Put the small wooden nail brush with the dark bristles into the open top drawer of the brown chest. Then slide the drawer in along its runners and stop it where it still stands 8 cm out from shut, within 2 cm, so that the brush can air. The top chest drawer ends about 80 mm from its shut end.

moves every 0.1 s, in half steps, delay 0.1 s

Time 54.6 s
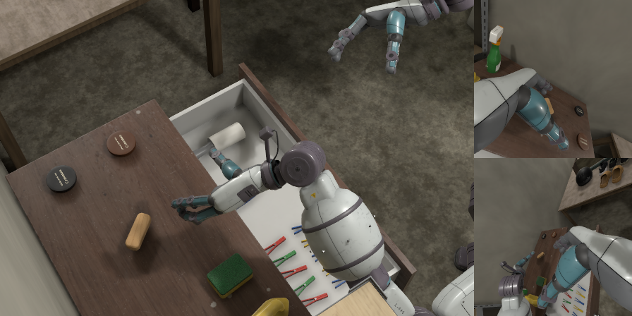C559 R562792486453533418425533557119t521486652i530630654m506630655e622828608 L470835434433552552551482584119t521514652i530370654m506370654e588854351

L470564519489494491500e481458508
L470564507489494491500e484458504
L471562499490492494500e487458502
L474558489490490494500e486456503
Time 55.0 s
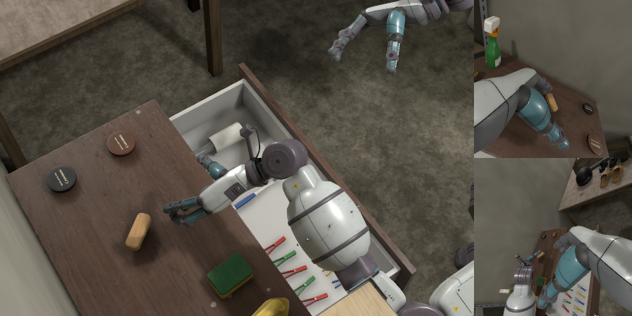C559 R562792486453533418425533557119t521486652i530630654m506630655e622828608 L464849436433559545546486588119t521514652i530370654m506370654e585845353

L475550483489490496500e489460503
L477546477490490497500e493466500
L479542473490492497500e493466500
L481538470490492497500e492466502
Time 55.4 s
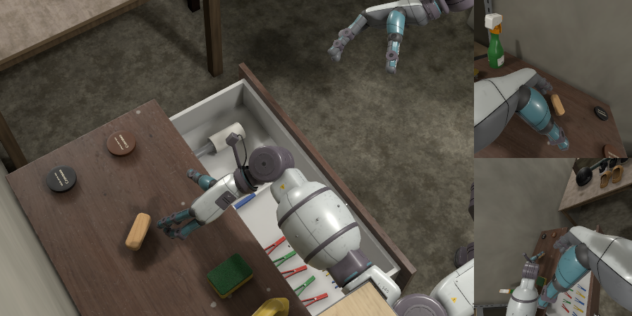C559 R562792486453533418425533557119t521486652i530630654m506630655e622828608 L459859431432564535540492591119t521514652i530370654m506370654e583837353

L483532466491490499500e495470501
L485526467493490500500e497476501
L486522468493492500500e497478501
L489520472494494499500e498482499
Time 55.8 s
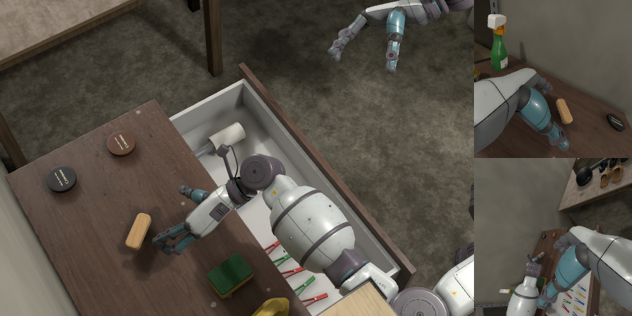C559 R562792486453533418425533557119t521486652i530630654m506630655e622828608 L455864425430566528534496594119t521514652i530370654m506370654e582833353

L489514475496494500500e497482501
L492510481496496500500e496486502
L494504487e496490502
L498504492498498499500e500496500
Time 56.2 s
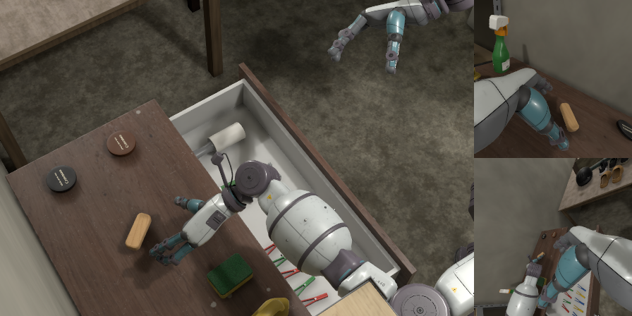C559 R562792486453533418425533557119t521486652i530630654m506630655e622828608 L453867420429567523531500595119t521514652i530370654m506370654e582829353

hold
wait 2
L500500500
hold
L489508503
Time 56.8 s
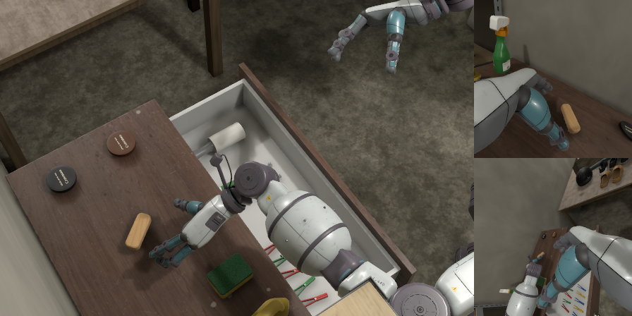C559 R562792486453533418425533557119t521486652i530630654m506630655e622828608 L453867419429567523530500595119t521514652i530370654m506370654e582829353

L477518507
L462530512
L454534514499500502500
L453536516e476512544
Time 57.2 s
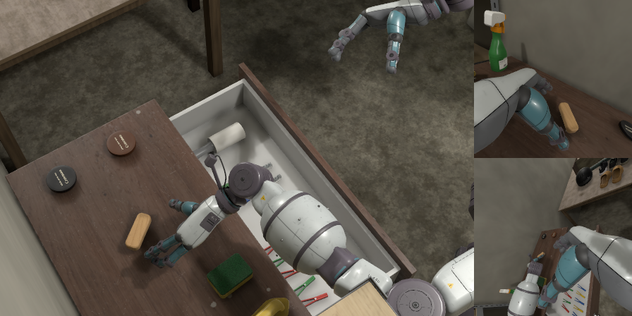C559 R562792486453533418425533557119t521486652i530630654m506630655e622828608 L448872421429567523530500595119t521514652i530370654m506370654e578832359

L457534514e481512540
L459530513e484510537
L464526513
L470522507
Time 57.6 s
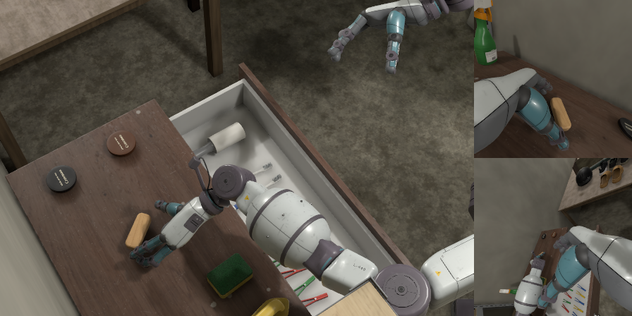C559 R562792486453533418425533557119t521486652i530630654m506630655e622828608 L438878424429567523531500595119t521514652i530370654m506370654e574834368

L478518505
L488510504
L496502502
hold
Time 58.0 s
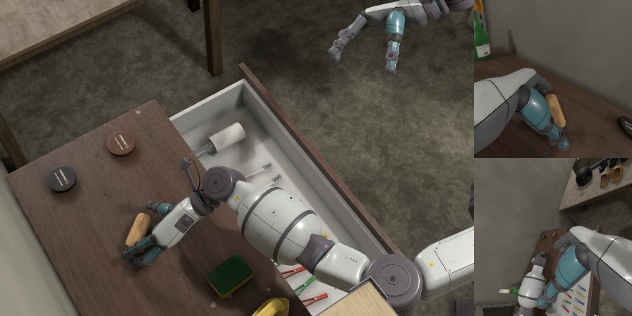C559 R562792486453533418425533557119t521486652i530630654m506630655e622828608 L435882425429567523530500595119t521514652i530370654m506370654e573835371

hold
Lt500499500i500501500m500501500
L500500500t500496501i500504501m500505500
Lt500492501i500507501m500508500
Lt500490501i500510501m500510500
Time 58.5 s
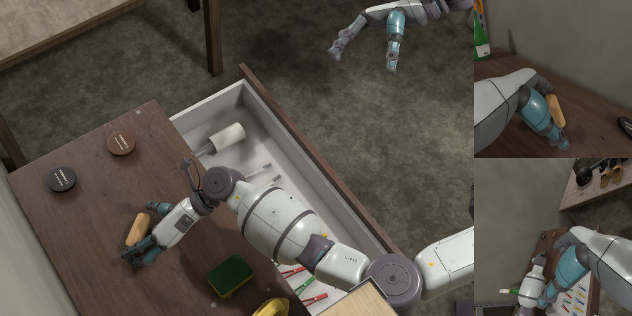C559 R562792486453533418425533557119t521486652i530630654m506630655e622828608 L435882425429567522530500595117t522511653i530373654m506373654e573835371

L500500500500502500500t500489500i500511500m500511500
Lt500490500i500510500m500511500
Lt500490500i500510500m500511500
Lt500498500i500499500m500505500
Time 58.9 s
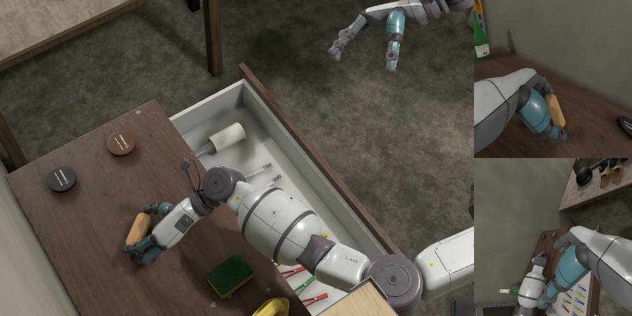C559 R562792486453533418425533557119t521486652i530630654m506630655e622828608 L435882425429567523531500595093t522499653i530386655m506385654e573835371

Lt500493501i500502500m500499500
Lt500486501i500506501m500501500
Lt500480501i500511501m500504500
Lt500483500
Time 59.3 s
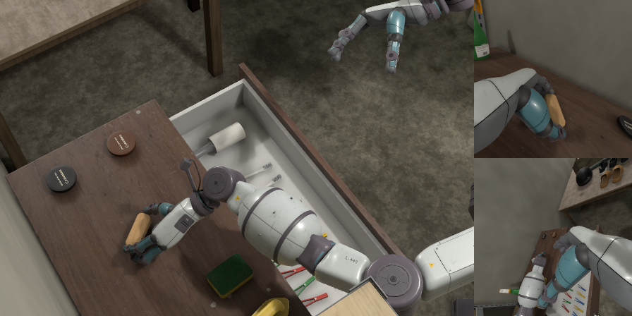C559 R562792486453533418425533557119t521486652i530630654m506630655e622828608 L435882425429567523531500595089t521496654i530386655m506386655e573835371

Lm500506500
Lt501484500
Li499512500
L500498500
L505482503
L513462506
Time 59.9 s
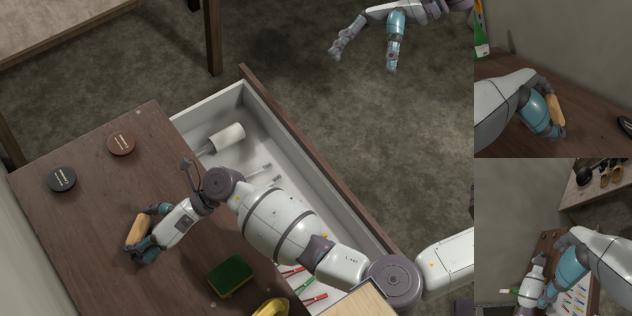C559 R562792486453533418425533557119t521486652i530630654m506630655e622828608 L435881425429567523531500595088t521495653i530386655m505387655e573835370

L531442511500504500500e506470475
L548436517498510499500e516468458
L569448525498518499500e526474441
L586472531499526497500e535484430
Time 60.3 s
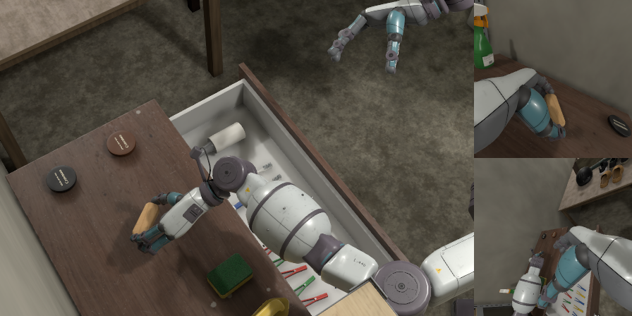C559 R562792486453533418425533557119t521486652i530630654m506630655e622828608 L442870428430567526535501594088t521495653i530386655m505387655e575831365

L598494536498534496500e544492424
L601502538498538496500e548496424
L605508540498538496500e547496430
L605510540499538495500e545494436
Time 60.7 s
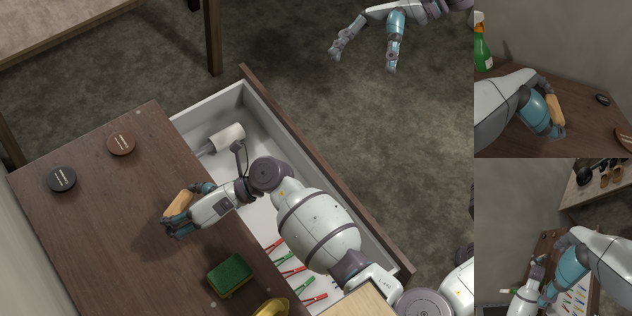C559 R562792486453533418425533557119t521486652i530630654m506630655e622828608 L462868436439568539556502583088t521495653i530386655m505387655e583828351

L603510539499540495500e549498438
L603508539499540495500e550498441
L603508539498540496500e545494448
L605510540498540496500e542490453
